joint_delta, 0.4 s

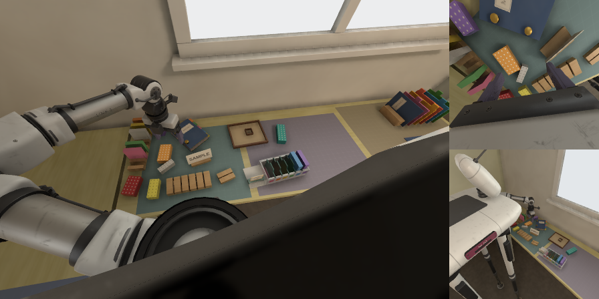R joints -62 106 99 115 -102 -76 -17, 682 42 136, -1 -1 -100, -55 -84 1, 88. Torso joints 634. Base. Head -20 56. Camera 236 -25 648, 52 -19 -83, -35 -94 0

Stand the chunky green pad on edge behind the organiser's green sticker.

R471485521370490486548501
